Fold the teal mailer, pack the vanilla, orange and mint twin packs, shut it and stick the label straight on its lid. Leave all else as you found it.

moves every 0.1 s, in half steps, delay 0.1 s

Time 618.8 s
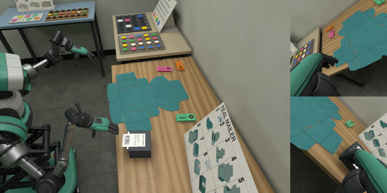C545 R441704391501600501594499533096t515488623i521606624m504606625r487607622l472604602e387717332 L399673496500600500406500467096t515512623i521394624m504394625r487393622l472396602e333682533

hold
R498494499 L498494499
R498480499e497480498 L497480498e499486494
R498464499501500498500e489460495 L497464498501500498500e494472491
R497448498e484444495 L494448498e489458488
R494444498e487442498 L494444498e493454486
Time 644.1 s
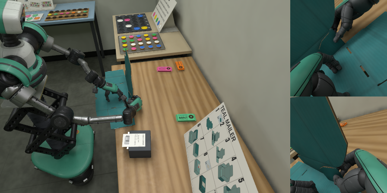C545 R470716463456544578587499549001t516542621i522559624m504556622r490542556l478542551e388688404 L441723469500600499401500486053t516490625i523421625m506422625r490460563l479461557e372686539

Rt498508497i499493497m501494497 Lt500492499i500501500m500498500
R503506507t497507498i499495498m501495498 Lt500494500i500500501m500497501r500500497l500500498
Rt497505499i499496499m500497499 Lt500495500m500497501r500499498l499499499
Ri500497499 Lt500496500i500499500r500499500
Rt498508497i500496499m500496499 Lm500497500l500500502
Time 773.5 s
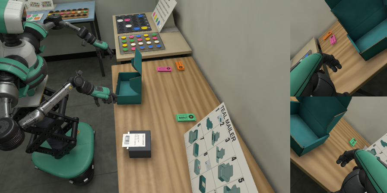C545 R440688429505600502595495530070t515504624i524589625m506589625r490540566l479539559e369643348 L422689540506600500400506498058t515490624i524417625m507417626r490460567l479461560e330645595

hold
hold
hold
hold
R496498502 L496498499
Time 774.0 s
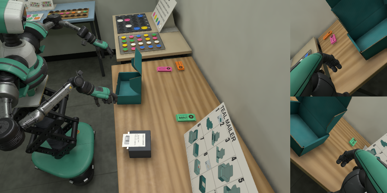C545 R440688429505600502595495530070t515504624i524589625m506589625r490540566l479539559e369643348 L422689540506600500400506498058t515490624i524417625m507417626r490460567l479461560e329645596

R496498502 L496498499
R497498501
hold
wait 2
B500498500
B500493501
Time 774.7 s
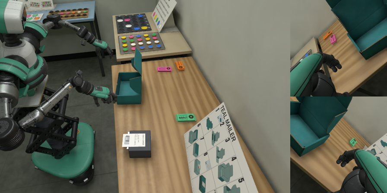C545 R440688429505600502595495530070t515504624i524589625m506589625r490540566l479539559e369643348 L421689540506600500400506498058t515490624i524417625m507417626r490460567l479461560e329644596

B501485502
B502477502
B503470502
B503463503
B504456505
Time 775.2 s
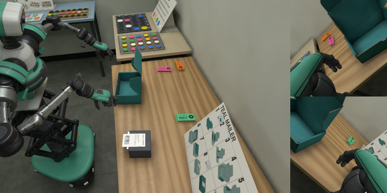C545 R442687421505600501595495530070t515504624i524589625m506589625r490540566l479539559e371643340 L423689532506600500400506497058t515490624i524417625m507417626r490460567l479461560e330644587

B504450505
B505446505
R501500496 B505441505
B506437506
B506434507
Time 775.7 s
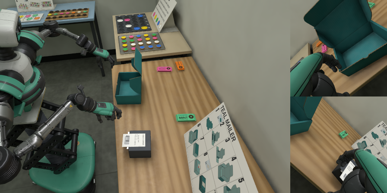C545 R448687401505600502595495531070t515504624i524589625m506589625r490540566l479539559e380643315 L427688512506600501400506496058t515490624i524417625m507417626r490460567l479461560e335644562

B506433507
B506431507
B506431506
B506432506
B505434506
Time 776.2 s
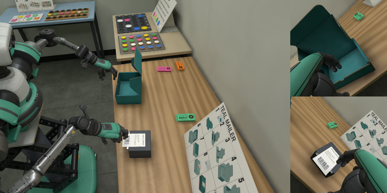C545 R459687368505600502594495534070t515504624i524589625m506589625r490540566l479539559e392643283 L436689478506600501400506493058t515490624i524417625m507417626r490460567l479461560e341644529

B505437507
B505440506
B505444505
B505449505
B504456504
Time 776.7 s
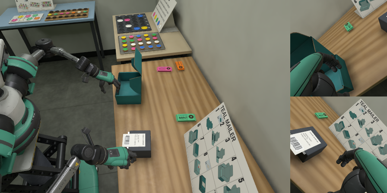C545 R469688339505600502593495536070t515504624i524589625m506589625r490540566l479539559e404643254 L444688449506600501401506491058t515490624i524417625m507417626r490460567l479461560e348644498

B503462504
B502469503
B502476502
B502483501
B501491501
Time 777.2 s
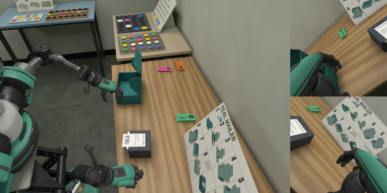C545 R476688323505600502593495537070t515504624i524589625m506589625r490540566l479539559e411643237 L448688432506600501401506490058t515490624i524417625m507417626r490460567l479461560e352644481

hold
hold
hold
hold
hold
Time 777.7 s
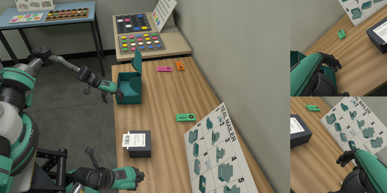C545 R476687322505600502593495537070t515504624i524589625m506589625r490540566l479539559e412643235 L449689431506600501401506490058t515490624i524417625m507417626r490460567l479461560e352644479

R528516473499484502500t500497500i500503500m500503500
R553530451499470502500t500492500i500509500m500509500
R569538435499462502500t500492500
R570536433499462502500
R570536433499462502500
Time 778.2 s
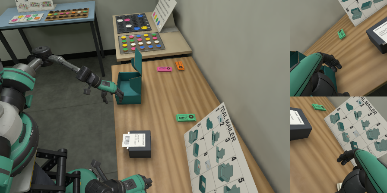C545 R485692314503600501585497553085t515497624i524597625m506597625r490540566l479539559e410643233 L449689431506600501401506490058t515490624i524417625m507417626r490460567l479461560e352644479

R568536437499462502500
R566538436499460502500
R566538436499460502500
R569538435499460502500
R564534442498464499500
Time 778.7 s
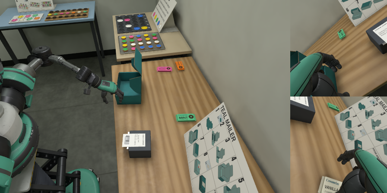C545 R502702297500600501562499578088t515495624i524598625m506598625r490540566l479539559e415647237 L449689431506600501401506490058t515490624i524417625m507417626r490460567l479461560e352644479

R541522462498476499500
hold
hold
hold
R501528506t500503500i500497500m500497500
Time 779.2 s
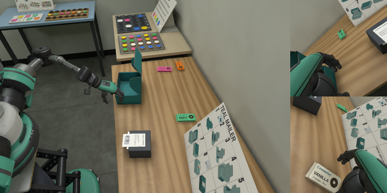C545 R511707289500600500548500588088t515495624i524598625m506598625r490540566l479539559e423652244 L449689431506600501401506490058t515490624i524417625m507417626r490460567l479461560e352644479

R507558512500500500500t500509500i500491500m500491500
R507568512t500512500i500487500m500488500e511520517
R503558507t500512500i500488500m500488500e508514513
R501548503t500512500i500488500m500488500
R499542502t500511500i500490500m500488500
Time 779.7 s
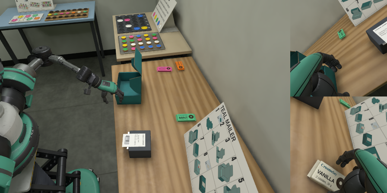C545 R512719291499600500548500588063t515507624i523585625m506586625r490540566l479539559e425655247 L449689431506600501401506490058t515490624i524417625m507417626r490460567l479461560e352644479

R498524499t500509500i500495500m500495500
R500508500t500498500i500499500m499500500
R498506499t500504500i500498500m500499500r500500499
Rt500509499i500495499m500496499r500500497l500501498
Rt501513498i500494499m500495499l501500497
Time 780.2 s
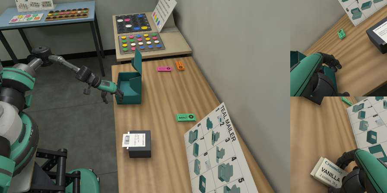C545 R512724291500600500548499588050t515513625i524578625m506578625r490540566l479539559e425657248 L449689431506600501401506490058t515490624i524417625m507417626r490460567l479461560e352644479

Rr500500497l501501497
R498506499500498500500t501514498i499493499m500493499r500500497l501501497
Rr500500497
Rr500500497l500500498
Rr500500497l500500498
hold
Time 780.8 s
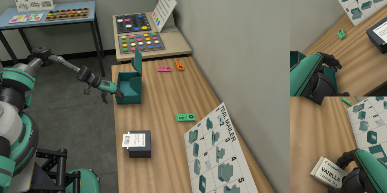C545 R512724291500600500547499588048t516514624i524577625m506577625r491540560l479540554e425657248 L449689431506600501401506490058t515490624i524417625m507417626r490460567l479461560e352644479

Rr500501498l500501498
R498500499
R500474500
R500442500r499501499l500501499
R498412503500502500500
R490404508500506500500
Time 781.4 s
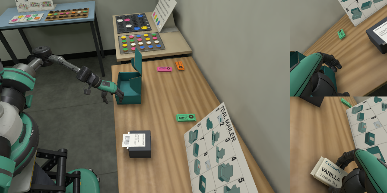C545 R512719291500600500547500588047t516514624i524577625m507577625r490541557l479541552e425655247 L449689431505600501401506490058t515490624i524417625m507417626r490460567l479461560e352644479

R473418523500516500500r500501499
R455442540501528498500
R441458554501534498500
R434464560503538499500
R432466563503540499500
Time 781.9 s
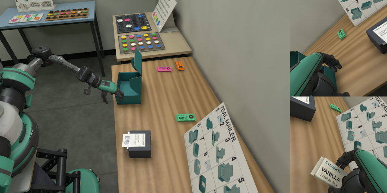C545 R504701298501600500562499579047t516514624i524577625m507577625r490542556l478542551e417647238 L449689431506600501401506490058t515490624i524417625m507417626r490460567l479461560e352644479

R434466564504540498500
R434466564503540499500
R433468562503540499500
R433468562503540499500
R438468558504538498500
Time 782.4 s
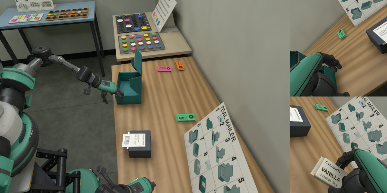C545 R487692315503600502585496553047t516514624i524577625m507577625r490542556l478542551e411644234 L449689431506600501401506490058t515490624i524417625m507417626r490460567l479461560e352644479

R460478539501524498500e518498509
R486492515500510500500
hold
R500500500
hold
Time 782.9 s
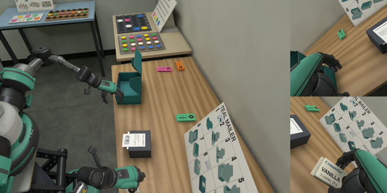C545 R478688322505600502593494536047t516514624i524577625m507577625r490542556l478542551e414643236 L449689431506600501401506490058t515490624i524417625m507417626r490460567l479461560e352644479

B500503500
B499509499
B498516498
B498523498
B498529497
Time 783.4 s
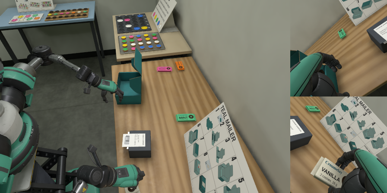C545 R477688325505600503593495536047t516514624i524577625m507577625r490542556l478542551e412643239 L448688433505600501401506490058t515490624i524417625m507417626r490460567l479461560e352644482

B497535496
B497540496
B497545496
B496550495
B495554494
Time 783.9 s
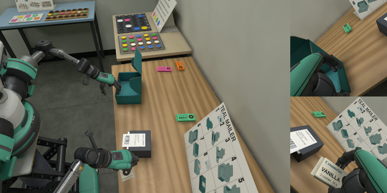C545 R471688341505600502593495535047t516514624i524577625m507577625r490542556l478542551e405643256 L443688450506600501401506491058t515490624i524417625m507417626r490460567l479461560e348644499

B495557494
R499498502 B495560494
B495562494
B495563493
B495563493
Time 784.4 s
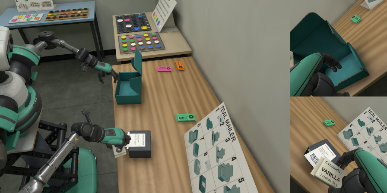C545 R462688367505600502594495533047t516514624i524577625m507577625r490542556l478542551e394643283 L436688476506600501400506493058t515490624i524417625m507417626r490460567l479461560e341644528

B495562493
B495561494
B495559494
B496556494
B496553495
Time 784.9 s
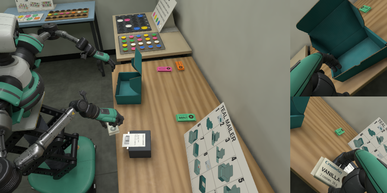C545 R453688392505600502595495531047t516514624i524577625m507577625r490542556l478542551e382643312 L430689502506600501400506495058t515490624i524417625m507417626r490460567l479461560e336644558

B496549495
B496544495
B497539496
B497533497
B498527497
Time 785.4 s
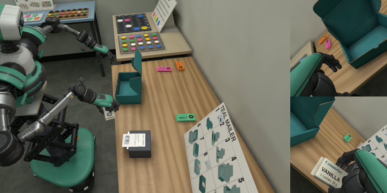C545 R445688416505600502595495529047t516514624i524577625m507577625r490542556l478542551e374643335 L424689527506600500400506497058t515490624i524417625m507417626r490460567l479461560e332644581

B499520498
B499514499
B499507499
hold
hold
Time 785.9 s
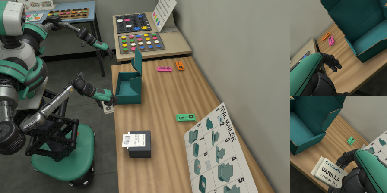C545 R443688425505600502596495529047t516514624i524577625m507577625r490542556l478542551e371643344 L423689535506600500400506498058t515490624i524417625m507417626r490460567l479461560e330644591

hold
hold
Rt499513499
hold
hold
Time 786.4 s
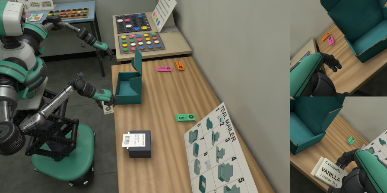C545 R443688425505600502596495529047t515514624i524577625m507577625r490542556l478542551e371643344 L423689535506600500400506498058t515490624i524417625m507417626r490460567l479461560e330644591

R499502542500506500500
R499506585501510498500t501514498
R500508610499512497500
R500506610499514497500
R498506609499514497500e586530592
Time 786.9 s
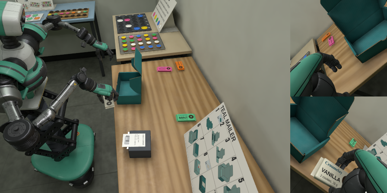C545 R443689438506600502597494523047t514514624i524577625m507577625r490542556l478542551e383649352 L422689535506600501400506498058t515490624i524417625m507417626r490460567l479461560e330644591

R499506607501514496500e578524599
R499506607501512496500t502514498e568522604
R498506609499512497500e559522610
R498506609499514497500e548516613
R499508607499514497500e538512613
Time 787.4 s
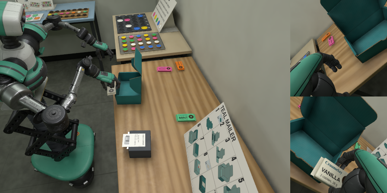C545 R443691466508600501599492511047t515514624i524577625m507577625r490542556l478542551e402656378 L423688535506600501400506498058t515490624i524417625m507417626r490460567l479461560e330645591

R506508597499512497500e526508606
R518508586501510498500e517504595
R542510563501508498500e509500570
R565514540502504501500e504496548
R587520516501502503500e504496531
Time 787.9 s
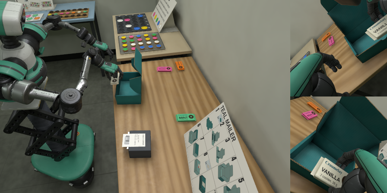C545 R447693489509600500600491501047t515514624i524577625m507577625r490542556l478542551e408657404 L422688535506600501400506498058t515490624i524417625m507417626r490460567l479461560e330644591

R593520504502500504500e503496521
R564512497
hold
R504498498
hold
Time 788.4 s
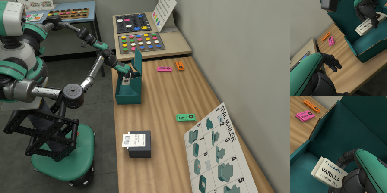C545 R463697492506600500600494500047t515514624i524577625m507577625r490542556l478542551e409657409 L423689535506600500400506498058t515490624i524417625m507417626r490460567l479461560e330645591

hold
hold
hold
R501498498
hold
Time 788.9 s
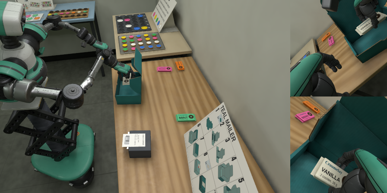C545 R463697492507600501600493500047t515514624i524577625m507577625r490542556l478542551e409657409 L423689535506600500400506498058t515490624i524417625m507417626r490460567l479461560e330644591

R501500498
hold
hold
Rt502513498
R503516499499500502500
R509548501499500504500
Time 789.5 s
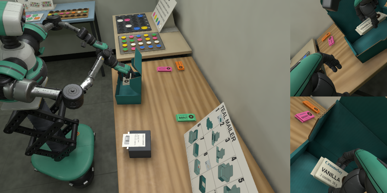C545 R463697491507600501600493500047t515514624i524577625m507577625r490542556l478542551e409657409 L423689535506600500400506498058t515490624i524417625m507417626r490460567l479461560e330644591

R515574503500500507500
R518582502499500509500
R514574500500500507500
R507560500e493516510
R503548499502500501500
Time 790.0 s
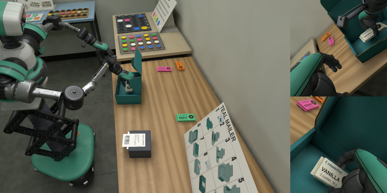C545 R467713492501600500600499500047t516514624i524577625m507577625r490542556l478542551e407663413 L423689535506600500400506498058t515490624i524417625m507417626r490460567l479461560e330645591

R500540500
R498532499
hold
hold
hold
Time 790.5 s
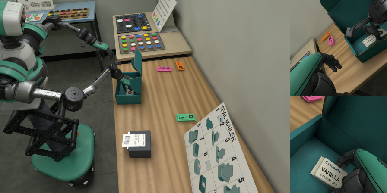C545 R467723492500600500600500500047t516514624i524577625m507577625r490542556l478542551e406666414 L423689535506600500400506498058t515490624i524417625m507417626r490460567l479461560e330644591

hold
Rt500511499i500495500m500495499
Rt500504500i500498500m500498500
Rt500499500i500501500m500501500
R500500500t500499500m500501500
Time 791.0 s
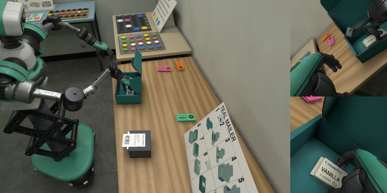C545 R467723492500600500600500500049t516513624i524577625m507577625r490542556l478542551e406666414 L423689535506600500400506498058t515490624i524417625m507417626r490460567l479461560e330644591

Rt500498500i500502500m500502500
Rt500498500i500502500m500502500
Rt500495500i500506500m500507500r500499501l500499501
Rt500492500i500510500m500513500r500497503l500500503
Rt499494500m500513499r500499506l500499503
Rm499511499r500499505l501498506
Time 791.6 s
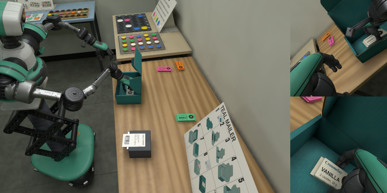C545 R467723492500600500600500500062t516507624i524584625m507585625r490541557l478541552e406666414 L422689535506600500400506498058t515490624i524417625m507417626r490460567l479461560e330644591

Rm499503500
Rm500497501r500500502l500500503
Rr500500502l500500502
Rm500496500r500500502
Rm500497500r500500502
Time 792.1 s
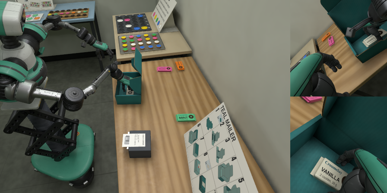C545 R467723492500600500600500500071t515504624i524589625m506591625r490540563l478540558e406666414 L422689535506600500400506498058t515490624i524417625m507417626r490460567l479461560e330644591

Rr500500502
hold
hold
R498466499499500497500
R497432501499500494500
R493404500501500491500m500501500
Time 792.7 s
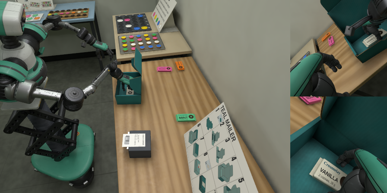C545 R467719492502600500600498500070t515504624i524589625m506589625r490540566l479539559e406665413 L423689535506600500400506498058t515490624i524417625m507417626r490460567l479461560e330644591

R482402498499500490500e513462480
R466410494499500490500
R446428488500498493500
R426450478499496497500
R417464467498494499500
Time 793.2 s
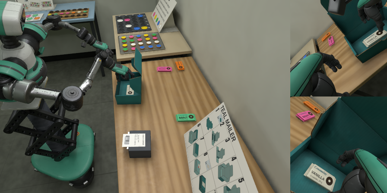C545 R459697490510600501600490501070t515504624i524589625m506589625r490540566l479539559e408658407 L422689535506600500400506498058t515490624i524417625m507417626r490460567l479461560e330644591

R425476451500492500500e494496436
R446482433499492502500
R469488413498490503500
R485490399499488504500
R493492390499488504500
